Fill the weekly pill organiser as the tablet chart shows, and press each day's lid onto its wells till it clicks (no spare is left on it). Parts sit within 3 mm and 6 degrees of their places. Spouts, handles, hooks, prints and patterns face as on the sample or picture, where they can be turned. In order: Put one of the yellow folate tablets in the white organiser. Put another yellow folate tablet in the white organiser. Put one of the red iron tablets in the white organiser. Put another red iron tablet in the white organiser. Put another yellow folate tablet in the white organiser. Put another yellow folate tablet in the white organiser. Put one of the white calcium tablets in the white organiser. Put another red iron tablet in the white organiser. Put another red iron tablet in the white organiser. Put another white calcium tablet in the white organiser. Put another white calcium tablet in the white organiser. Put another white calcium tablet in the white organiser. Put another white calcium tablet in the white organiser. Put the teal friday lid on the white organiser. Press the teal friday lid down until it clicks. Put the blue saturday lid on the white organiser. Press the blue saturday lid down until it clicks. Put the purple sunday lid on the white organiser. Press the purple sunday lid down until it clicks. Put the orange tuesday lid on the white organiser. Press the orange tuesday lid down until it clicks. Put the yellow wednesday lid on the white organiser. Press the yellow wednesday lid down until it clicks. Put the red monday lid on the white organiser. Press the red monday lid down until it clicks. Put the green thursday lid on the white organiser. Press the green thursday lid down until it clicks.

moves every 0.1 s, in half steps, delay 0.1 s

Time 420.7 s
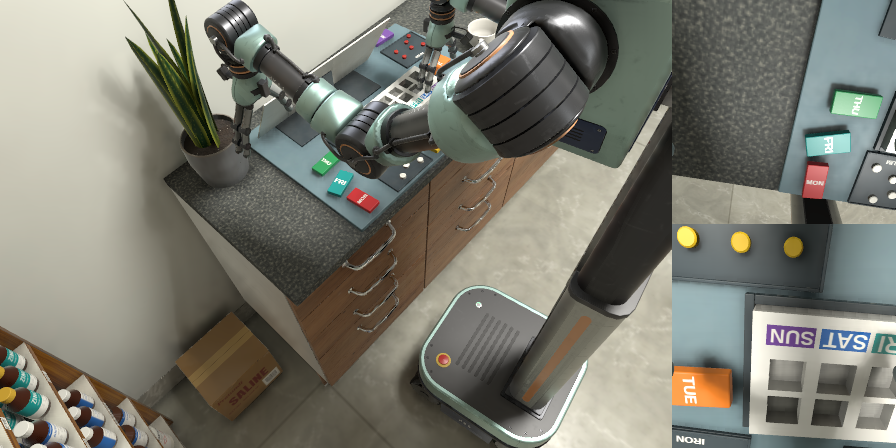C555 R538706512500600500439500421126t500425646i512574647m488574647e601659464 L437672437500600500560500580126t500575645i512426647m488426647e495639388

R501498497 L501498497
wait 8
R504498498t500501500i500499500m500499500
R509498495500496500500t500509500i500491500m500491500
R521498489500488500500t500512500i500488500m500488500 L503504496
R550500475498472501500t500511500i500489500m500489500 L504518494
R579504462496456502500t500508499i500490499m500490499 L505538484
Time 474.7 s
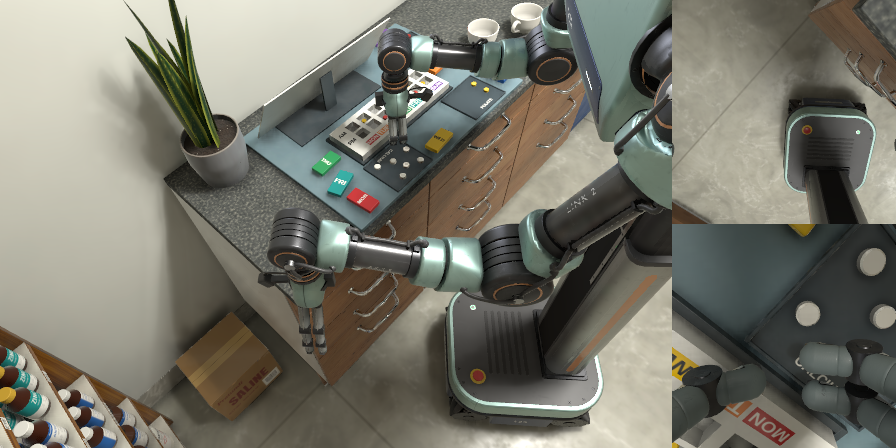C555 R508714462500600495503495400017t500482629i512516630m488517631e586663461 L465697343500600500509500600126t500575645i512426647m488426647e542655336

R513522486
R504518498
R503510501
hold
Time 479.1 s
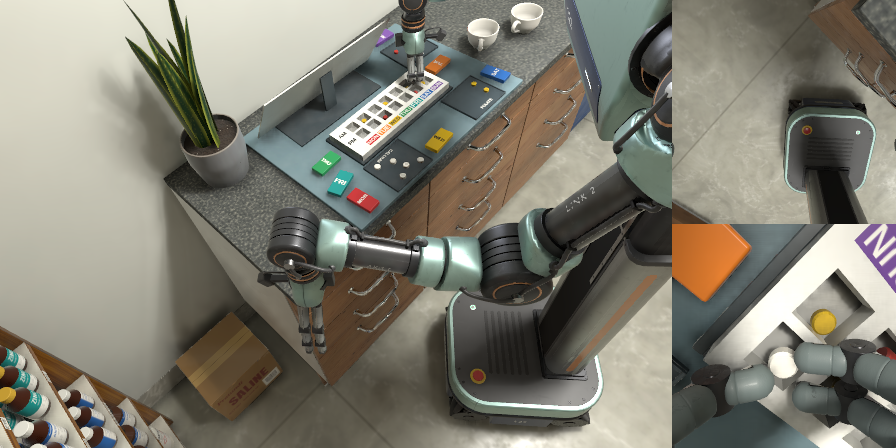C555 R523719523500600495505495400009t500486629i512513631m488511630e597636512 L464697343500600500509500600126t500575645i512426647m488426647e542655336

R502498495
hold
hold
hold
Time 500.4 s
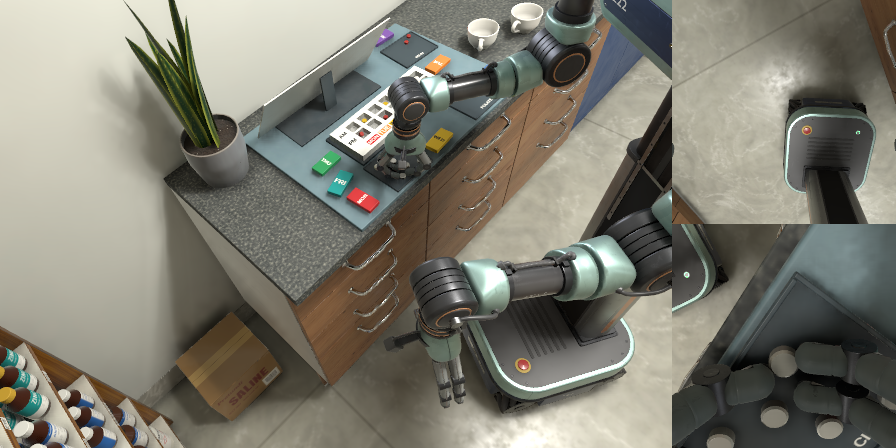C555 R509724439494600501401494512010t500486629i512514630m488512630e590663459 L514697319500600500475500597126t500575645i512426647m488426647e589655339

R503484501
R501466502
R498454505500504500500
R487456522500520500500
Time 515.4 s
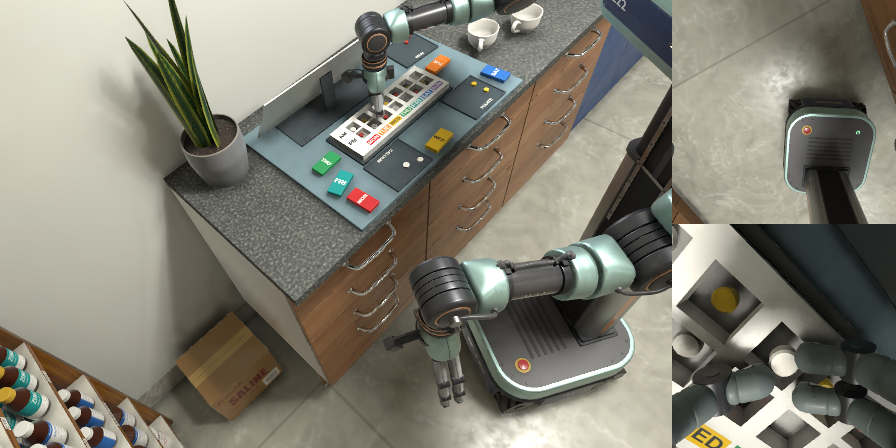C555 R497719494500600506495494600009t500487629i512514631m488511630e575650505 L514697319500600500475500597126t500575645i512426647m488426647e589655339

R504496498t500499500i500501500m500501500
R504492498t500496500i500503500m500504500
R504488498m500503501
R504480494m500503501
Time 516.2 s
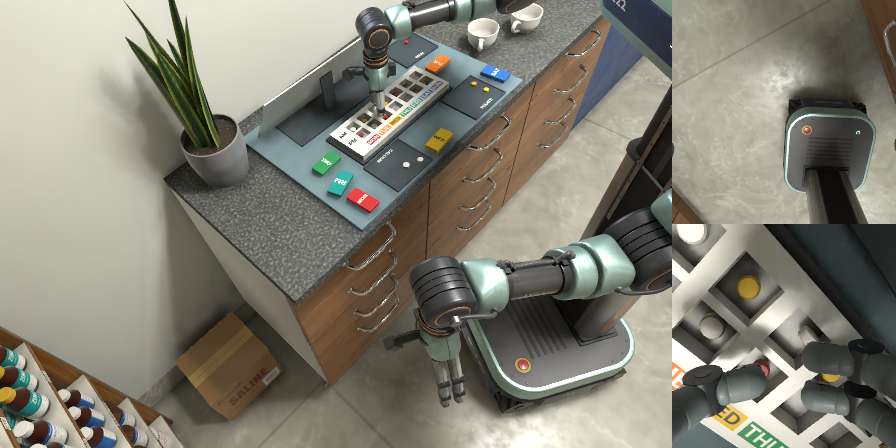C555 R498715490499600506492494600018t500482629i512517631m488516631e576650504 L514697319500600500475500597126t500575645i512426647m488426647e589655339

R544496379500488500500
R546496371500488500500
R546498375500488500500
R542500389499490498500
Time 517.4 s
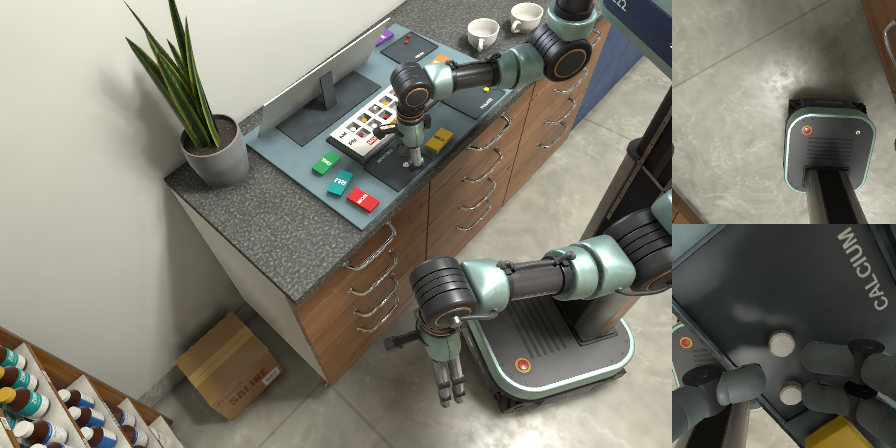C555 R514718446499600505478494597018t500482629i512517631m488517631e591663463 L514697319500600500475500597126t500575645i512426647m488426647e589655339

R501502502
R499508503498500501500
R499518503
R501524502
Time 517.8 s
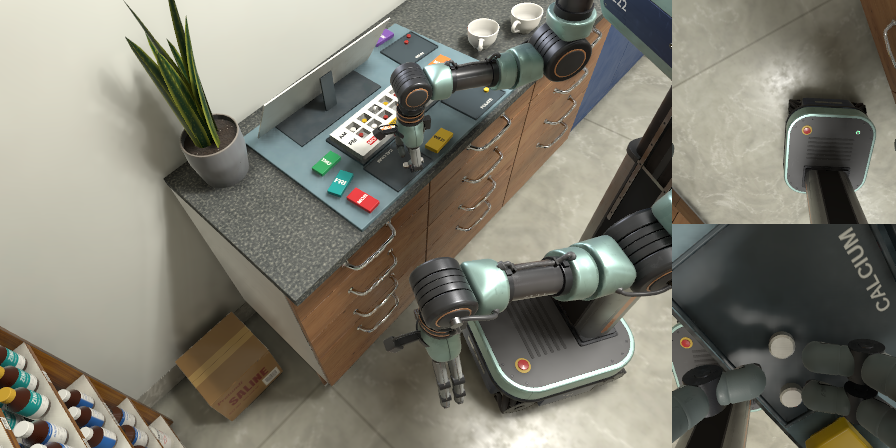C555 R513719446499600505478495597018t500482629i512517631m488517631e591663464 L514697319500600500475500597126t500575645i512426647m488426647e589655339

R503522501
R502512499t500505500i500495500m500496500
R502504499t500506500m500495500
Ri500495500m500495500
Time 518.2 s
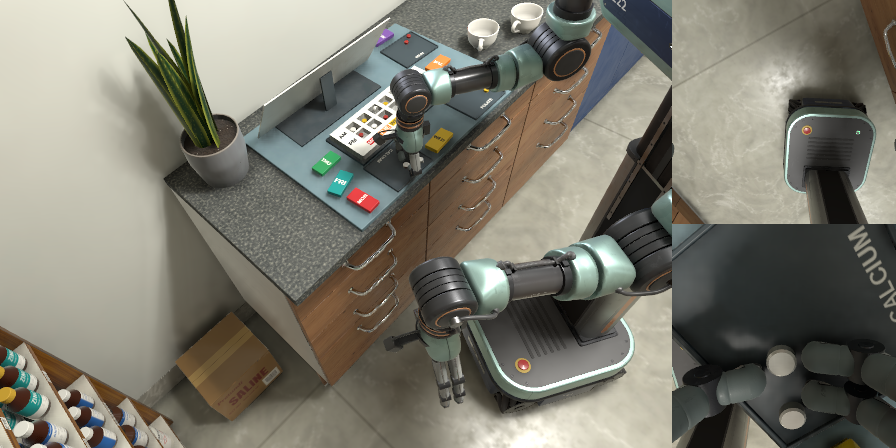C555 R513724447499600505478495597016t500483629i512516631m488516631e591663464 L514697319500600500475500597126t500575645i512426647m488426647e589655339

Rt500501499i500499499m500499499
Rt500501498i500498498m500500499
Rt500502498i500497498m500499499
Rt500502499
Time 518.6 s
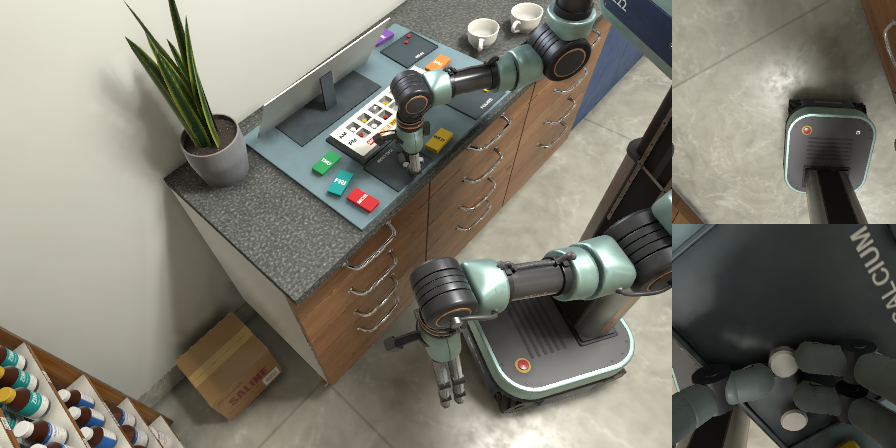C555 R513724446499600505478495597010t500486629i512514631m488512630e591663464 L514697319500600500475500597126t500575645i512426647m488426647e589655339

R503492501
R503482501
R502466504
R502454508500498500500
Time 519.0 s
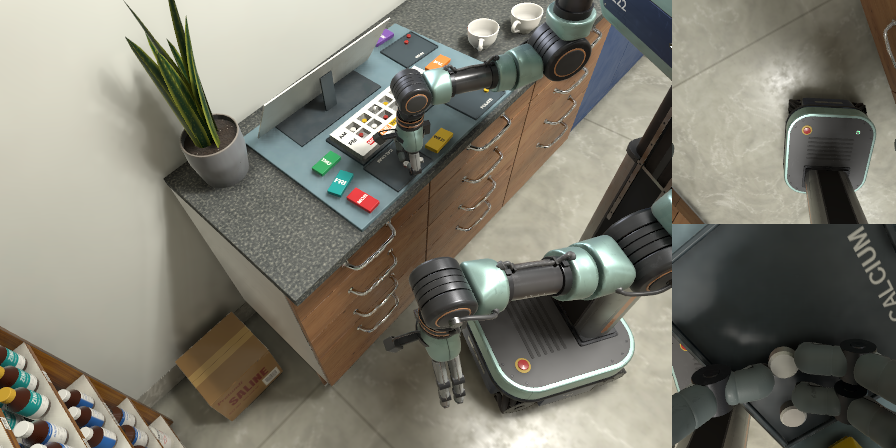C555 R513722446498600505478495597009t500486629i512513630m488511630e591663464 L514697319500600500475500597126t500575645i512426647m488426647e589655339

R503460528500496500500
R507472553500494500500
R509486588500492500500
R511494618499490498500
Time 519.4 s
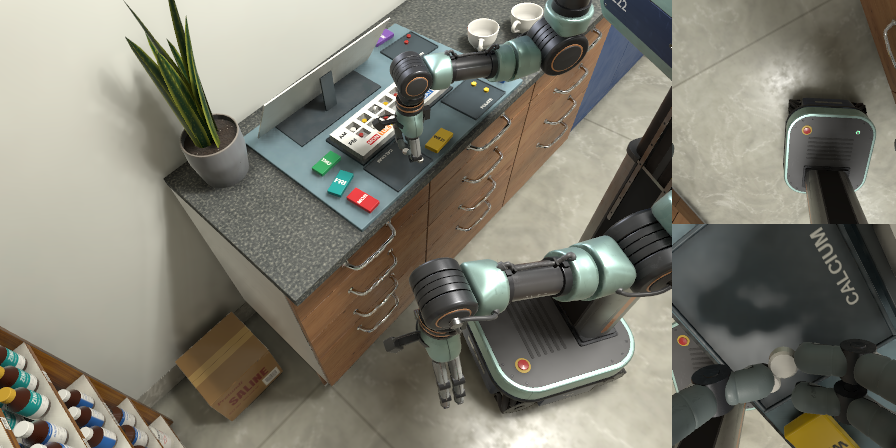C555 R514715452498600505475495597009t500486629i512513630m488511630e591663471 L514697319500600500475500597126t500575645i512426647m488426647e589655339

R511500631499490498500
R512500638500488500500
R514498632500488500500
R512498629500488500500
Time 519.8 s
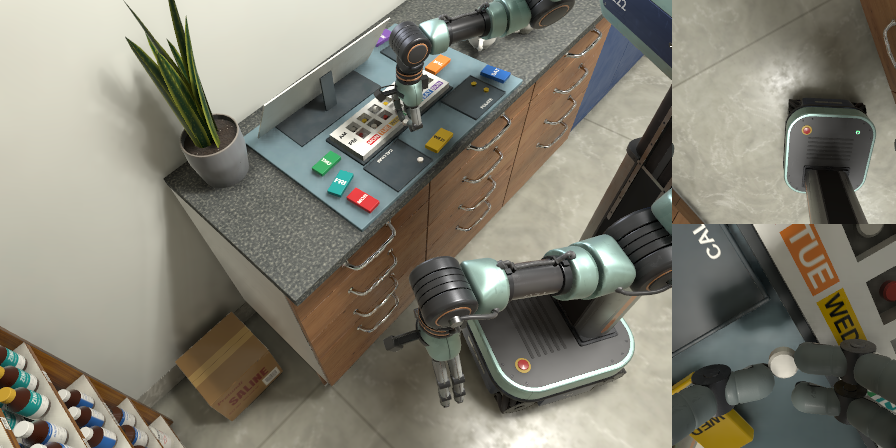C555 R515715477498600504468495595009t500486629i512513630m488511630e591654502 L514697320500600500475500597126t500575645i512426647m488426647e589655339

R510500607500492500500
R508504586500494500500
R505514549500496500500
R505520522501496502500
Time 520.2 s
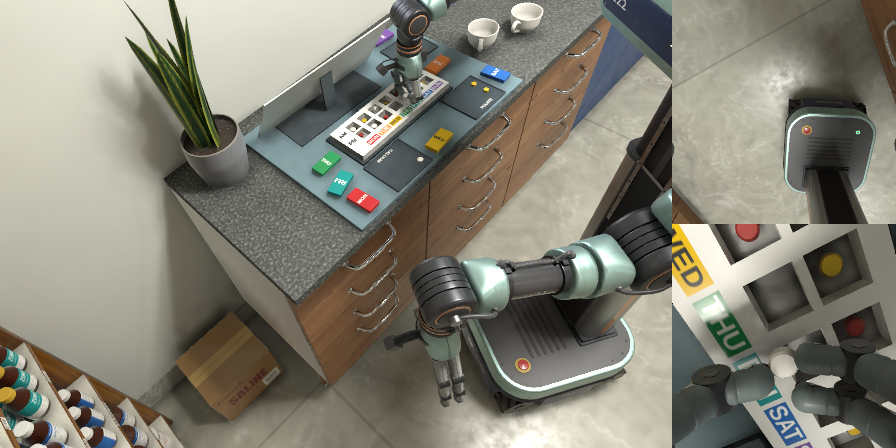C555 R517715500498600504462496592009t500486629i512513630m488511630e589635525 L514697320500600500475500597126t500575645i512426647m488426647e589655339

R504518503
R503510501
R502504499
hold
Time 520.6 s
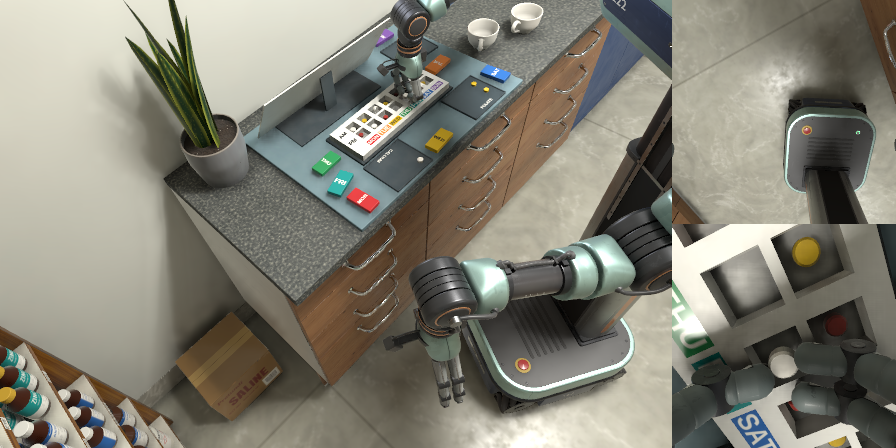C555 R517719503498600504460495592009t500486629i512513630m488511630e590635525 L514697319500600500475500597126t500575645i512426647m488426647e589655339

hold
hold
hold
hold
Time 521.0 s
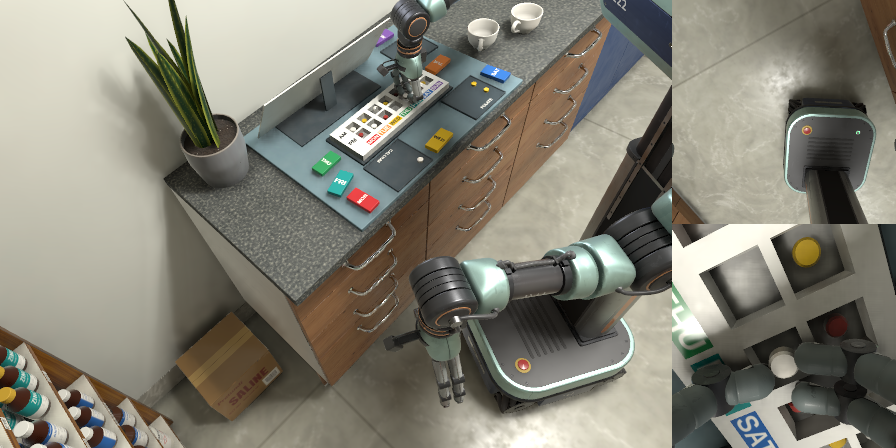C555 R517719503498600504460495592009t500486629i512514630m488511630e590635525 L514697319500600500475500597126t500575645i512426647m488426647e589655339

hold
hold
hold
hold
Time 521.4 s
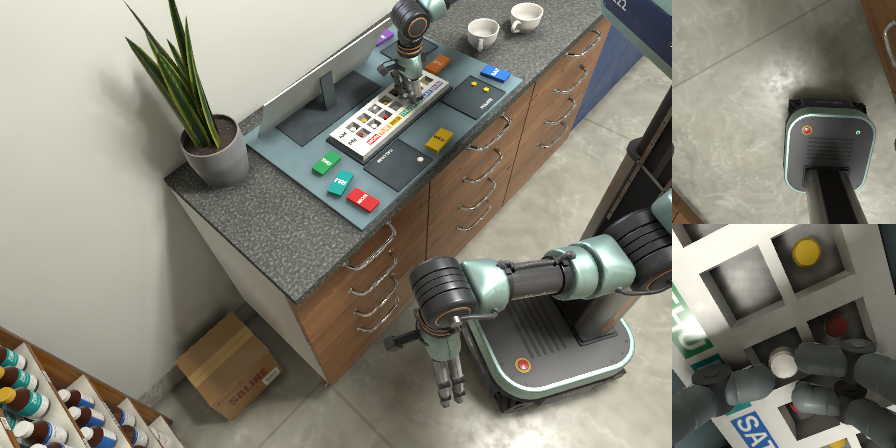C555 R517719503498600504460495592009t500486629i512514630m488511630e590635525 L514697319500600500475500597126t500575645i512426647m488426647e589655339

hold
R504500498
hold
hold
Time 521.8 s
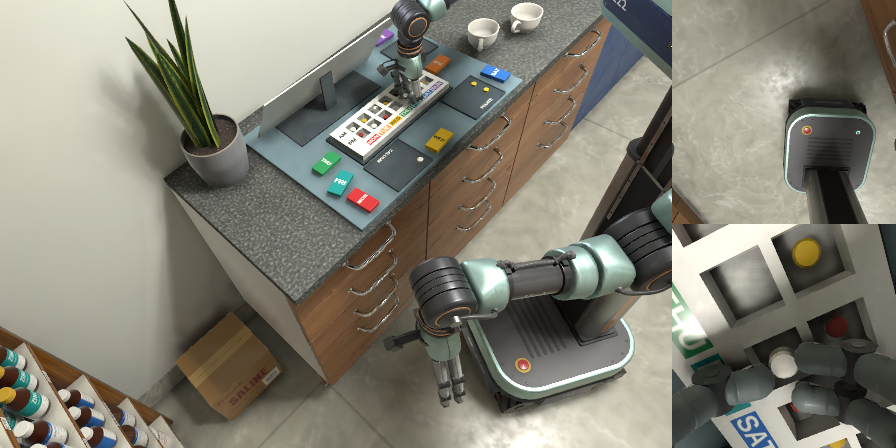C555 R517719503498600504460495592009t500486629i512514630m488511630e590635525 L514697319500600500475500597126t500575645i512426647m488426647e589655339

R504498498i500498500
R504498498500498500500t500501500i500499500
Rt500499500i500501500m500501500
R502498499500498500500t500497500i500502500m500503500
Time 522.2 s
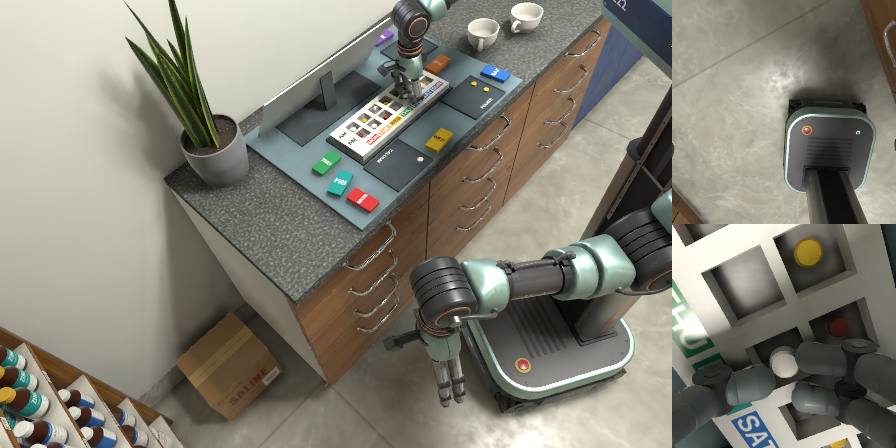C555 R517719503498600504460495592009t500487629i512514631m488511630e590635525 L514697319500600500475500597126t500575645i512426647m488426647e589655339

Rt500496500i500504500m500504500
R502492499t500495501i500505500m500505500
R504482498t500492501i500506500m500507501
R504462498t500494501i500504500
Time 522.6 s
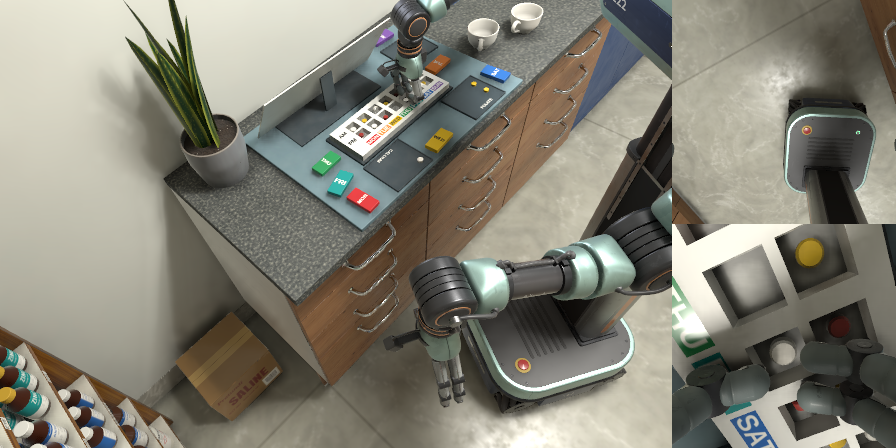C555 R517719503498600504459495591016t500483629i512517631m488515630e590635525 L514697319500600500475500597126t500575645i512426647m488426647e589655339

R502448499
R502448499t500499500
R502460499m500501500
R504478498
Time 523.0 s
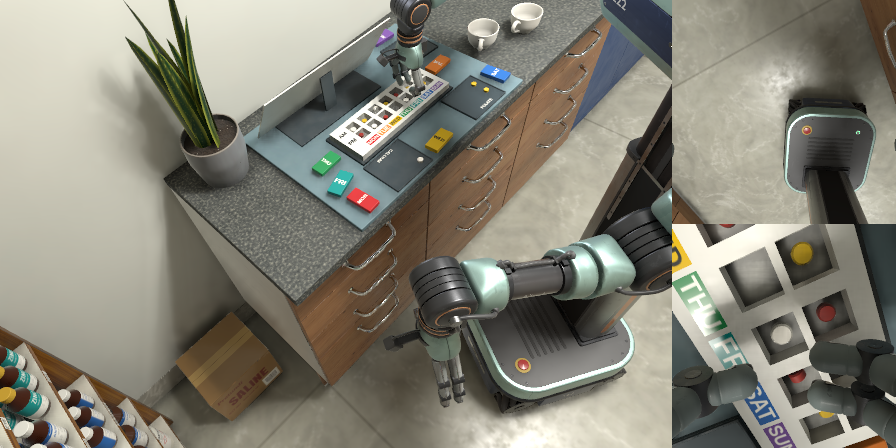C555 R517710503498600504459495591026t500477629i512521631m488520630e587626532 L514697319500600500475500597126t500575645i512426647m488426647e589655339

Rm500501500
R504496498
hold
hold
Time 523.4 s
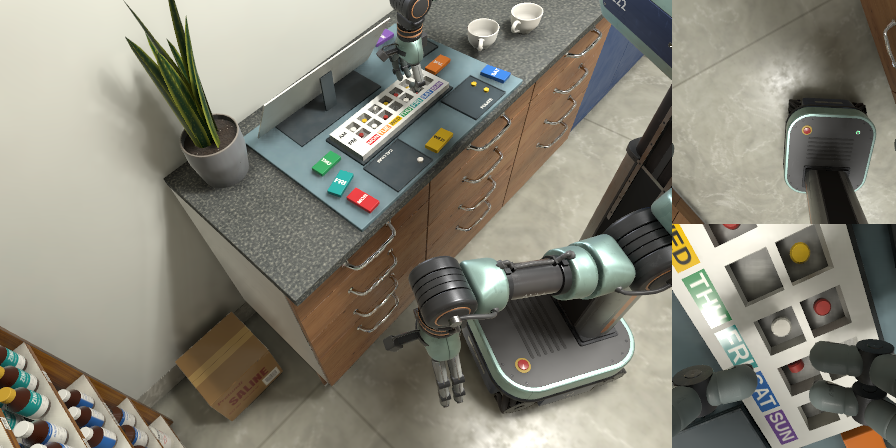C555 R517708503498600504459495591027t500477629i512521631m488521630e586622534 L514697319500600500475500597126t500575645i512426647m488426647e589655339

hold
Rt500499503i500502502m500502503
Rt500488512i500513511m500513511
Rt500471517i500532517m500532517
Rt500458513i500540513m500540513
Rt500463505i500535505m500535505
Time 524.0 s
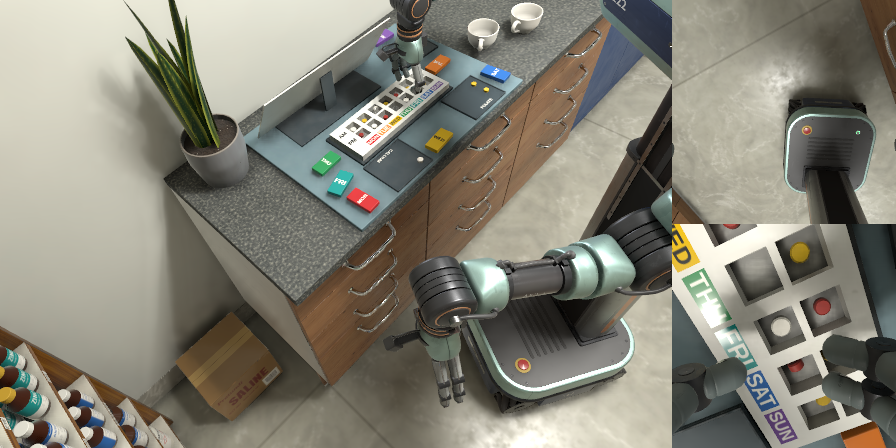C555 R517708503498600504459495591053t500465641i512535642m488535642e586622534 L514697319500600500475500597126t500575645i512426647m488426647e589655339

Rt500476499m500520500
Rt500488498i500513498m500513498
hold
Ri500504499
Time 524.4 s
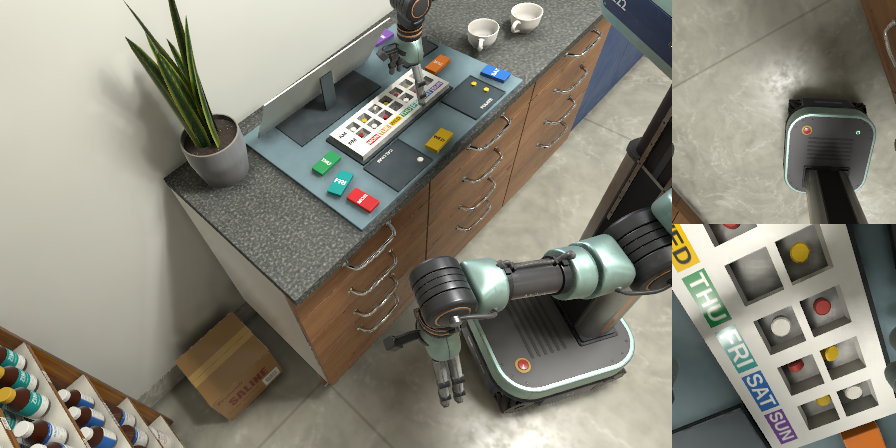C555 R517708503498600504459495591126t500427646i512570647m488570647e586622534 L514697319500600500475500597126t500575645i512426647m488426647e589655339

R499498498500498500500m500501500
R493498495500494500500
R480498488500486500500
R453498470500466500500
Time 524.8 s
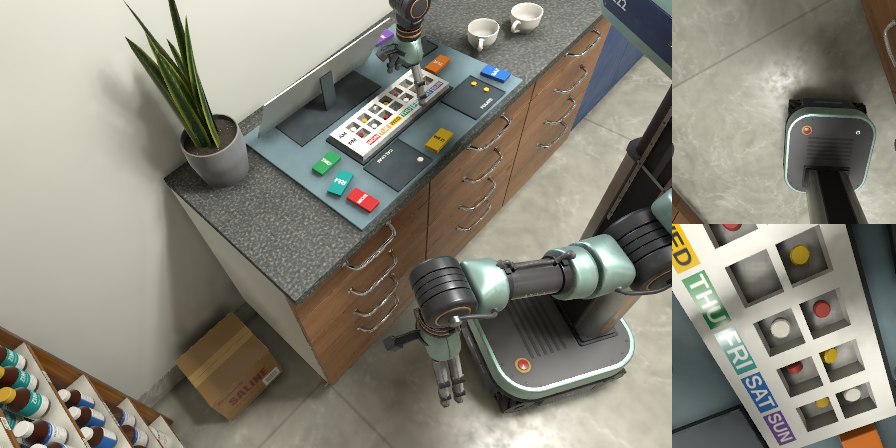C555 R516708502498600504457496590126t500425646i512574647m488574647e586626531 L514697319500600500475500597126t500575645i512426647m488426647e589655339

R427498454500448500500
R403496437501432502500
R391496432501426502500
R387496428501422502500
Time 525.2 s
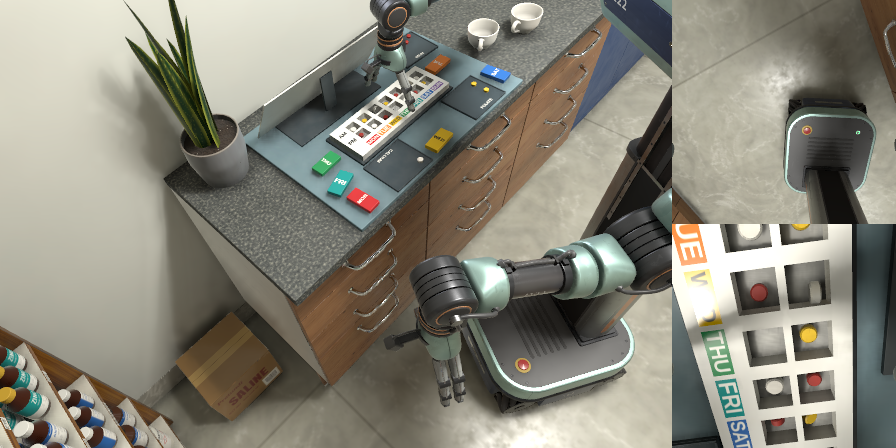C555 R503708495497600503430496572126t500425646i512574647m488574647e580642517 L514697320500600500475500597126t500575645i512426647m488426647e589655339

R388498429501420502500
R389500431502420504500
R401506438502428504500
R425522453502446504500
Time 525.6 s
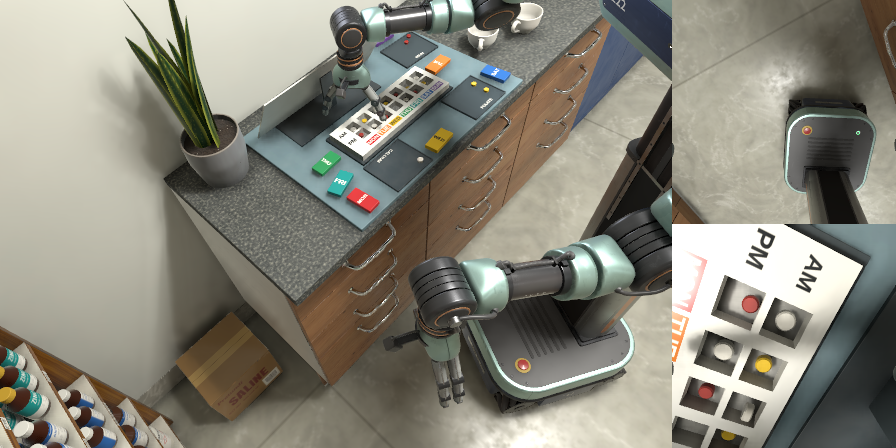C555 R479708480496600500403496524126t500425646i512574647m488574647e560651492 L513697319500600500475500597126t500575645i512426647m488426647e589655339

R451536471502464504500
R479538486501482502500
R495530496501492502500
R503516501
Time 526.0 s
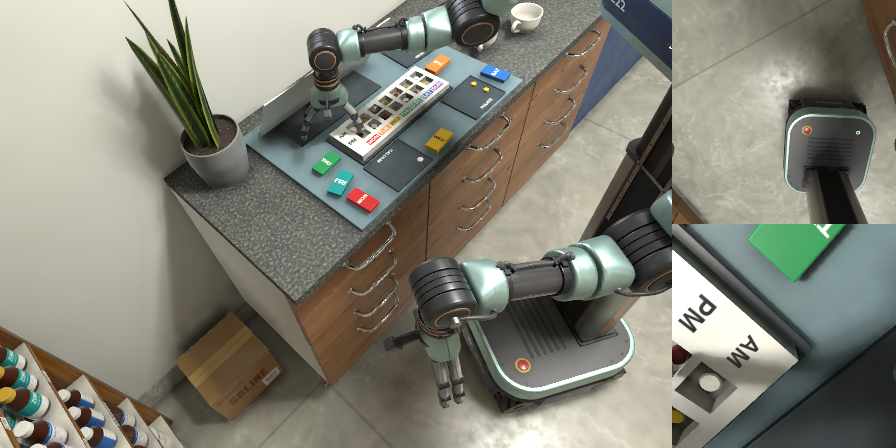C555 R467715472495600500400495495126t500425646i512574647m488574647e549649480 L513697319500600500475500597126t500575645i512426647m488426647e589655339

hold
R505500497
R510502493
R512504492
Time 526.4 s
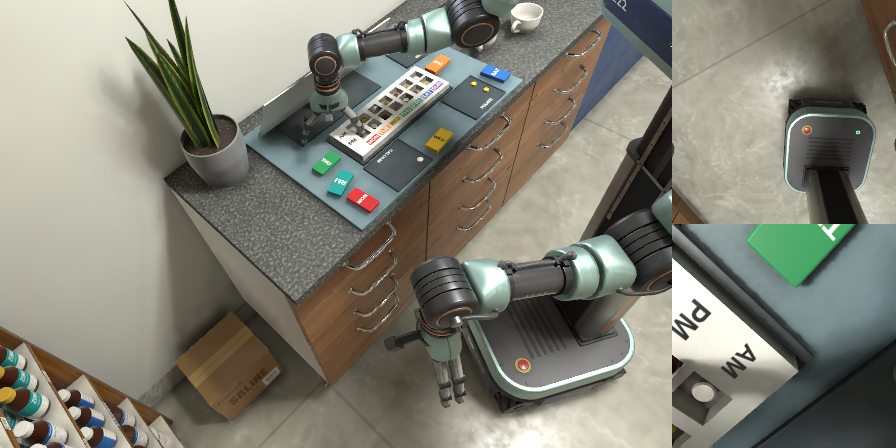C555 R467717472495600500400495494126t500424645i512574647m488574647e549649479 L514697319500600500475500597126t500575645i512426647m488426647e589655339

R512506492
R509508495t500502501
R504504500
R502500504t500501500
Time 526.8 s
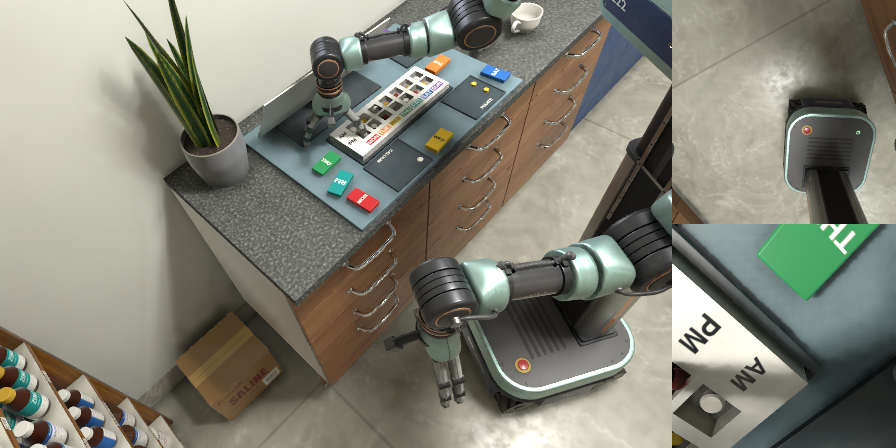C555 R468718471495600500400495494126t500424645i512574647m488574647e551650478 L514697319500600500475500597126t500575645i512426647m488426647e589655339

R500498504
R501498502
R505494497
R505490497
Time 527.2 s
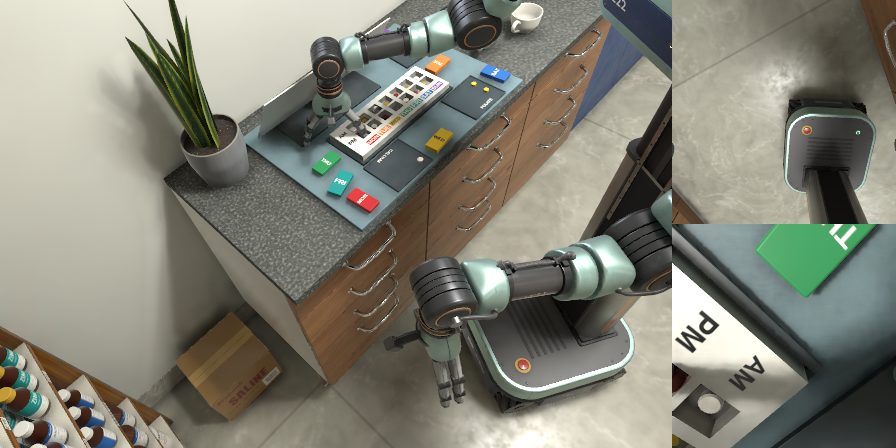C555 R468718471494600500400494494126t500425645i512574647m488574647e550650479 L514697319500600500475500597126t500575645i512426647m488426647e589655339

R505484497
R504472500500498500500
R511468503500490500500
R524474508500472500500
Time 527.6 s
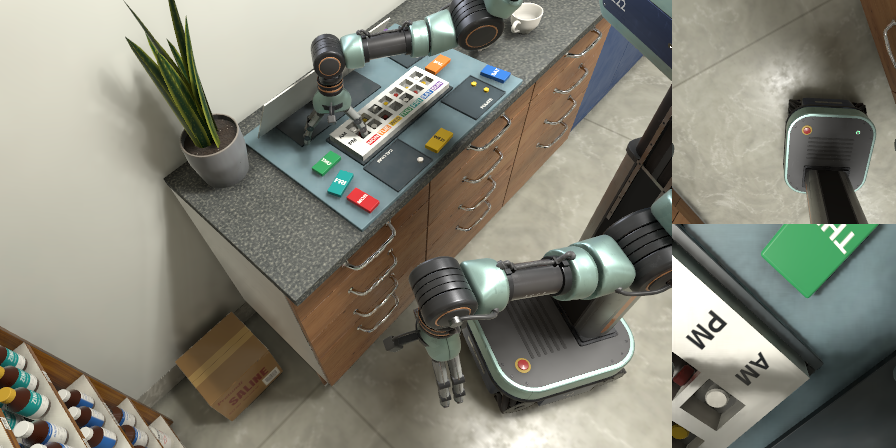C555 R469715471494600500400494494126t500425645i512574647m488574647e551650479 L514697319500600500475500597126t500575645i512426647m488426647e589655339

R536486513500458500500
R538498512500456500500
R531506511500464500500
R519518506500480500500
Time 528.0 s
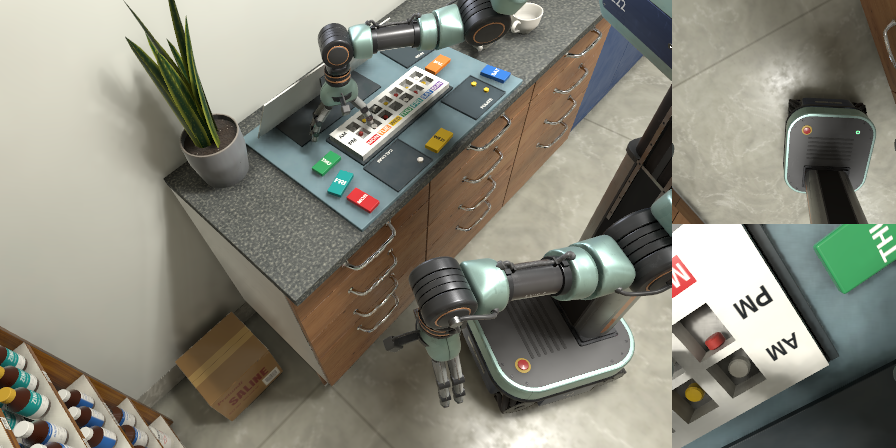C555 R474712473494600499405494470126t500425645i512574647m488574647e557652485 L514697319500600500475500597126t500575645i512426647m488426647e589655339

R508524503500492500500
R502520499
R501510497
R504502495
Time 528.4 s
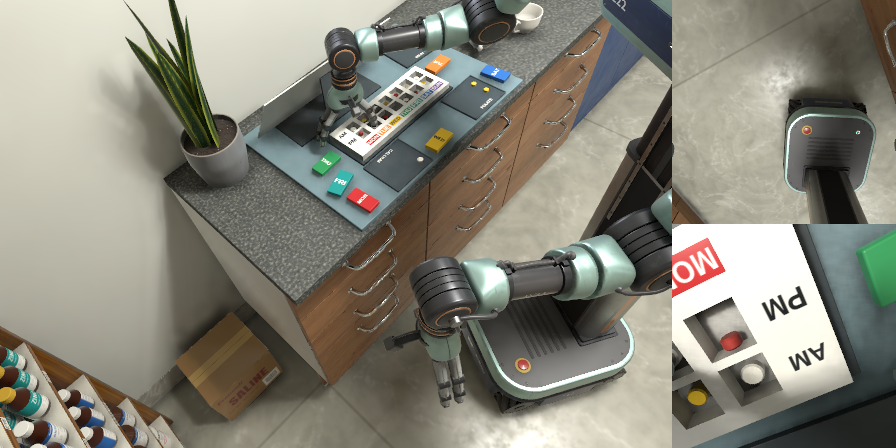C555 R476717474495600498408494461126t500425645i512574647m488574647e559653485 L514697319500600500475500597126t500575645i512426647m488426647e589655339

R506500495t500501501
R504500495
R504494498
R503482501
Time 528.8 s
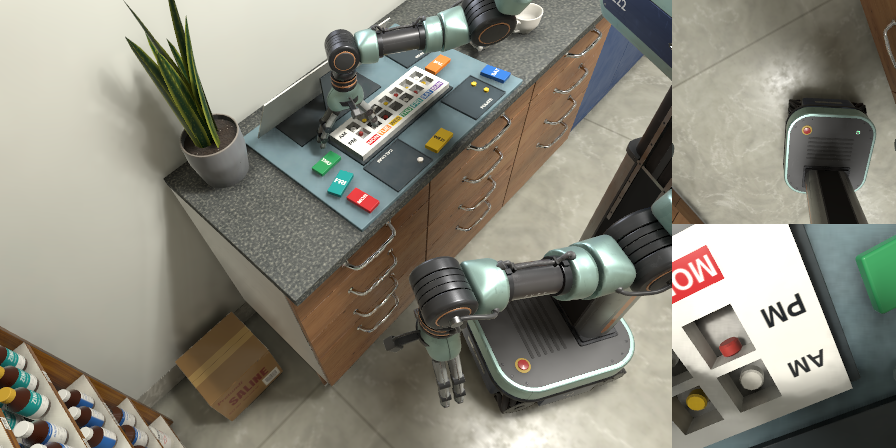C555 R477717473495600498408495461126t500424645i512574647m488574647e559653484 L514697319500600500475500597126t500575645i512426647m488426647e589655339

R505470506499496503500
R512466519497482504500
R521474532494468505500
R526486547493456508500
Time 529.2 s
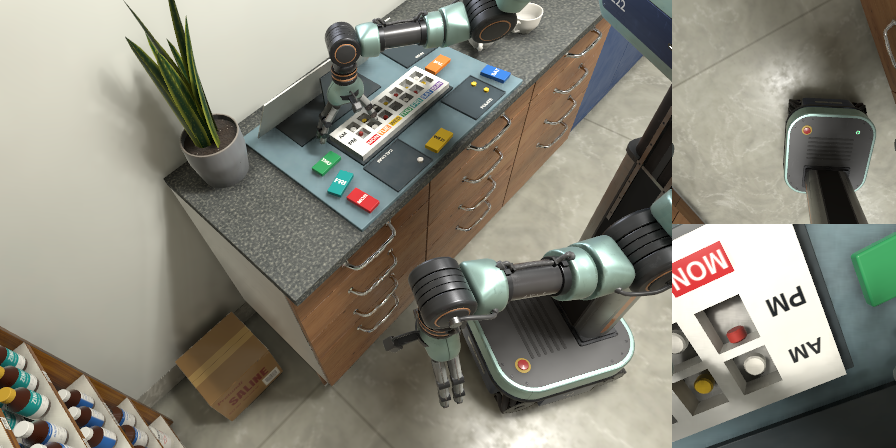C555 R477712474494600497410493456126t500425646i512574647m488574647e560653488 L513697319500600500475500597126t500575645i512426647m488426647e589655339

R527494549494456510500
R519500533496470506500
R510504515499484503500
R504510503
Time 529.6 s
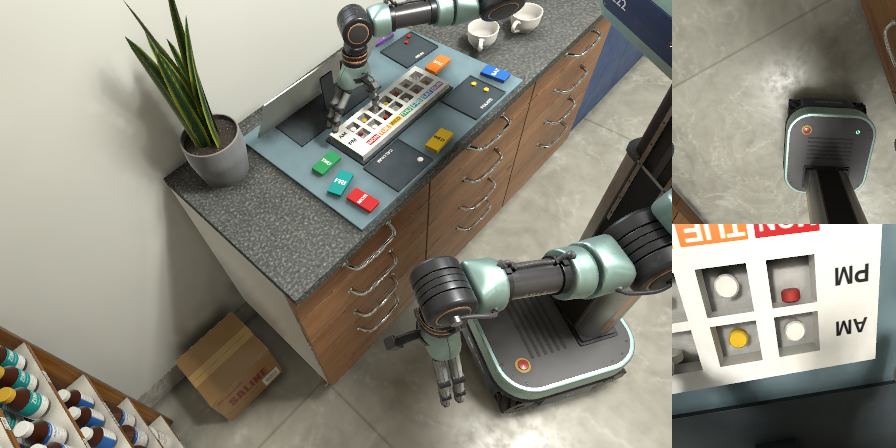C555 R482711483490599491426486434126t500425646i512574647m488574647e567650501 L514697320500600500475500597126t500575645i512426647m488426647e589655339

R504512498
R504510498
hold
R504502498
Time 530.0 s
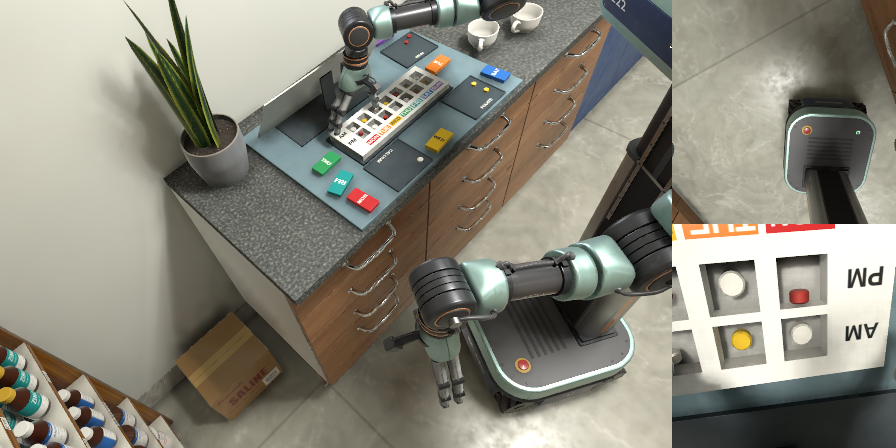C555 R482713483490599491428487432126t500425646i512574647m488574647e567650500 L513697319500600500475500597126t500575645i512426647m488426647e589655339

R504502495
R507502492
R508502489
R508502489
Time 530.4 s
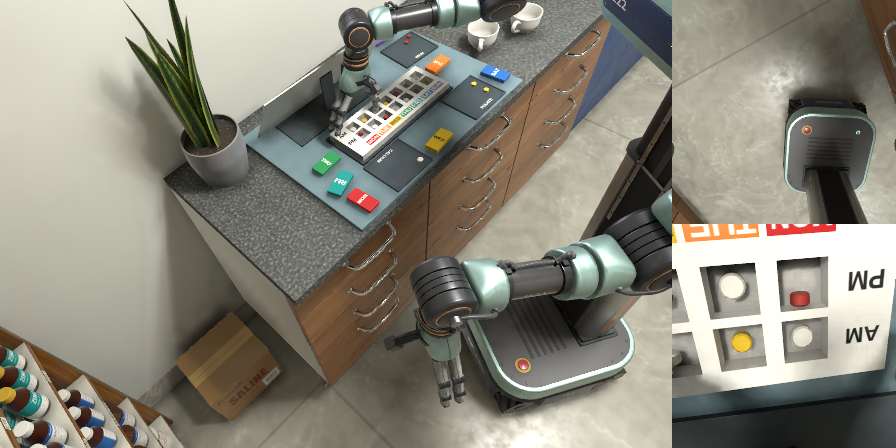C555 R482713483490599492428487432126t500424645i512574647m488574647e567650500 L514697319500600500475500597126t500575645i512426647m488426647e589655339

R507502492t500501500
R504500495
R504492498
R502474499t500502501
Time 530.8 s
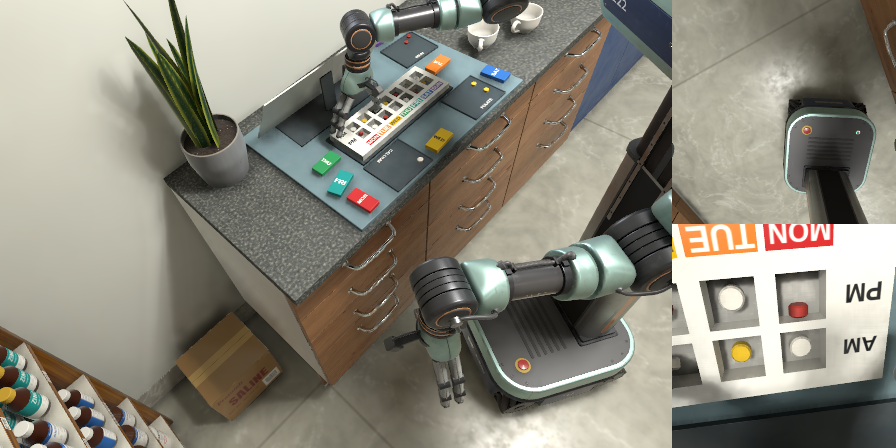C555 R483713481490599492428487432126t500424645i512574647m488574647e568651499 L514697319500600500475500597126t500575645i512426647m488426647e589655339

R510452502
R530430510
R553426520
R574440530t500499500
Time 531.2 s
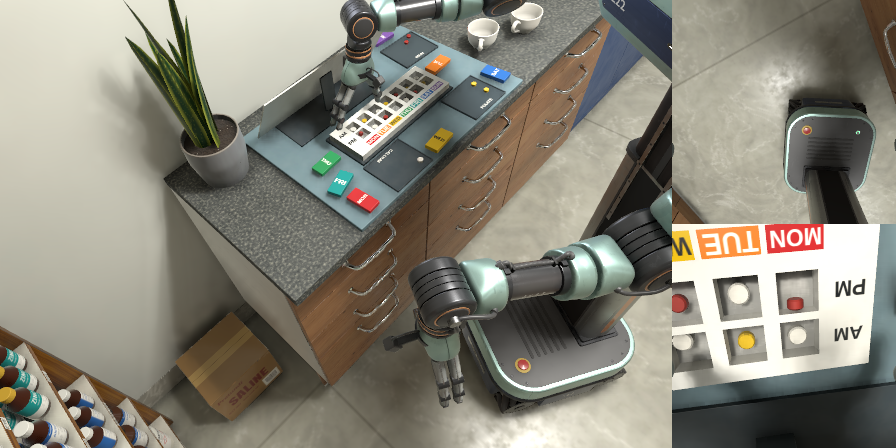C555 R485705482490599491428487432126t500425646i512574647m488574647e569648505 L513697319500600500475500597126t500575645i512426647m488426647e589655339

R578466530
R561484523
R538494512
R514498502
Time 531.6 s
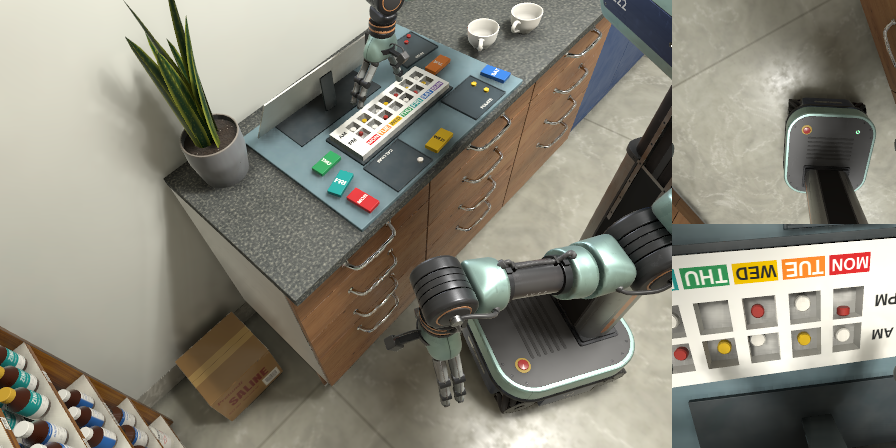C555 R499697488489599491428486432126t500424646i512574647m488574647e578634524 L514697320500600500475500597126t500575645i512426647m488426647e589655339

R504498498
hold
hold
hold
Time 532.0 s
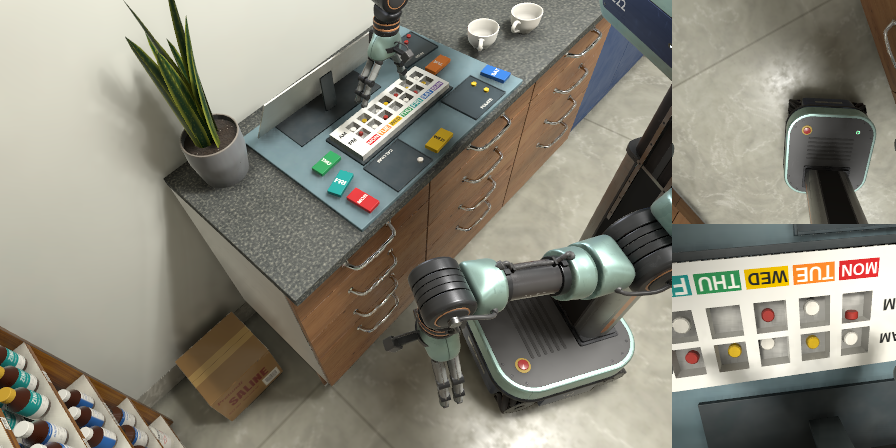C555 R501697488490599491428486432126t500424646i512574647m488574647e579632526 L513697319500600500475500597126t500575645i512426647m488426647e589655339

hold
hold
R504498500
hold
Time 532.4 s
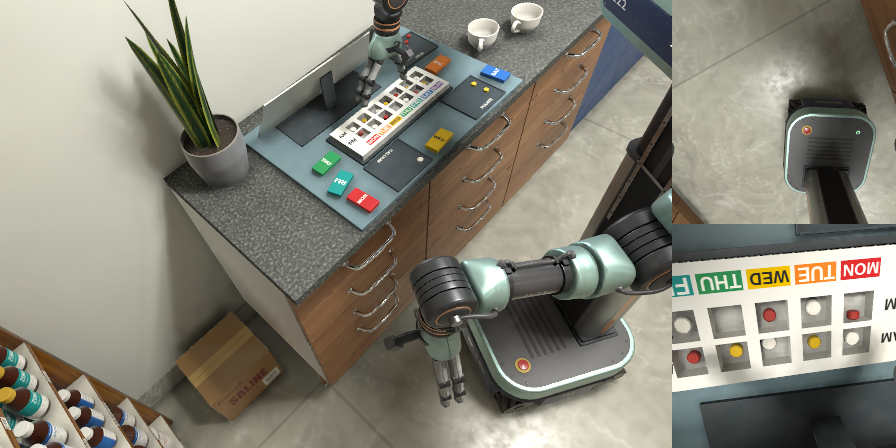C555 R501697488490599491428486432126t500424646i512574647m488574647e579632526 L514697319500600500475500597126t500575645i512426647m488426647e589655339

hold
hold
R496496493500498500500
R489498483500494500500
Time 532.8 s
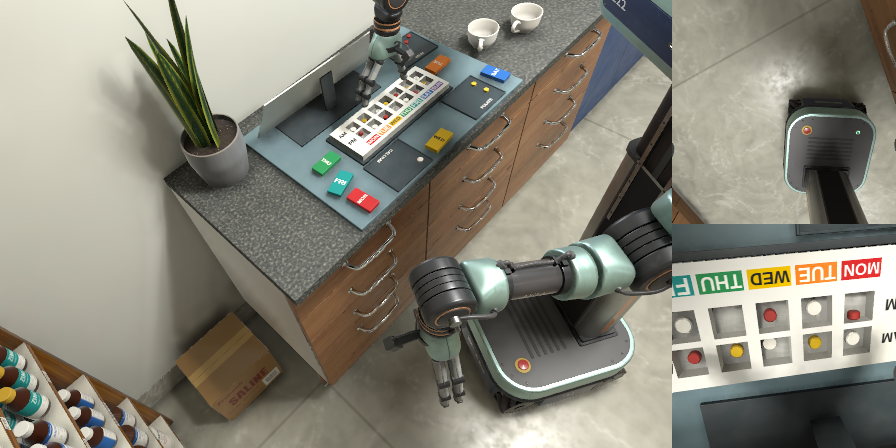C555 R501697489490599491428486432126t500424646i512574647m488574647e579631527 L514697319500600500475500597126t500575645i512426647m488426647e589655339

R469498457502486499500
R450502433505480497500
R432514411505474497500
R426528403507470496500
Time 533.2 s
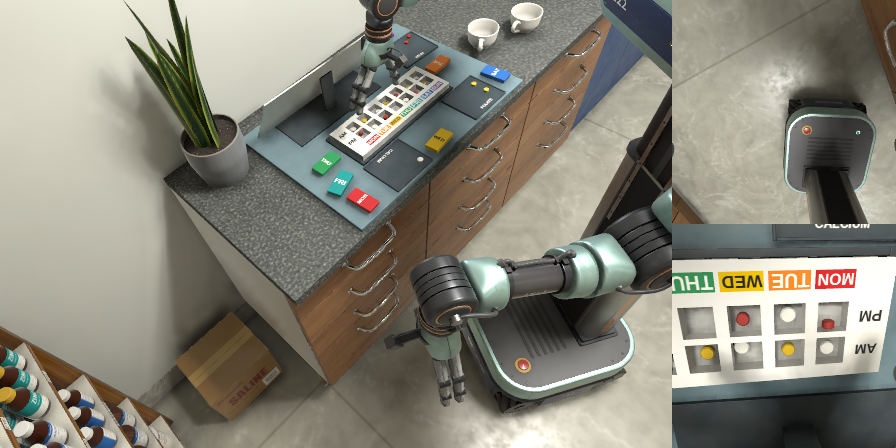C555 R495697481492599491434488426126t500424646i512574647m488574647e574644513 L514697320500600500475500597126t500575645i512426647m488426647e589655339

R428550402507470496500
R435566412505472497500
R457568439504480498500
R476556467503488501500
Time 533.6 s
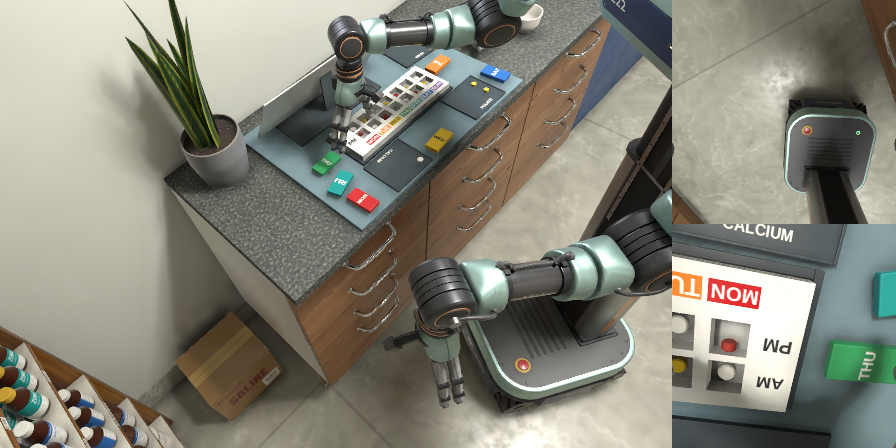C555 R480707462497600494450493414126t500424646i512574647m488574647e560654481 L513697319500600500475500597126t500575645i512426647m488426647e589655339

R493536490
R500516500
R503504501
R506504499t500501500
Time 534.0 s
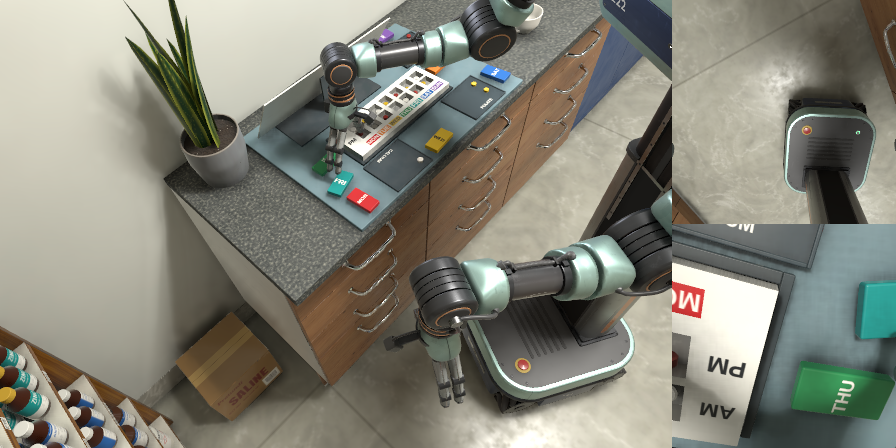C555 R477715457497600495455494411126t500424645i512574647m488574647e557654474 L514697319500600500475500597126t500575645i512426647m488426647e589655339

R509504495t500502500
R512504494
R512504494
R509500495
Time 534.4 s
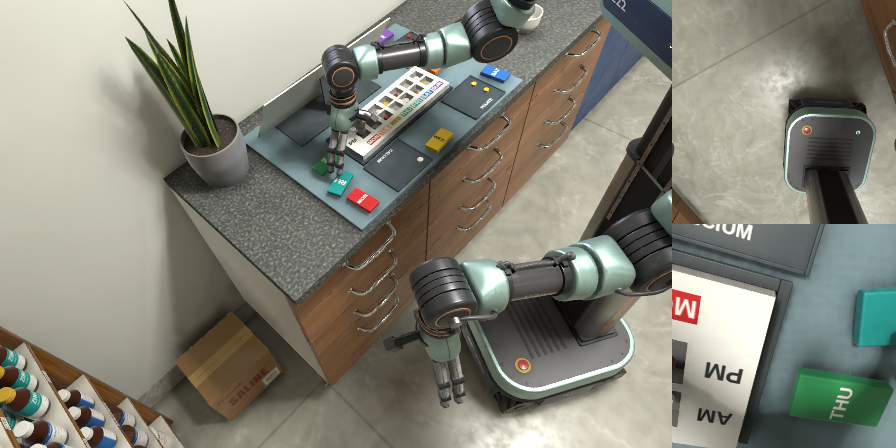C555 R478716456497600495455495411126t500424645i512574647m488574647e558655473 L514697319500600500475500597126t500575645i512426647m488426647e589655339

R505498497
R504496498
R503490501t500501501
R503480501
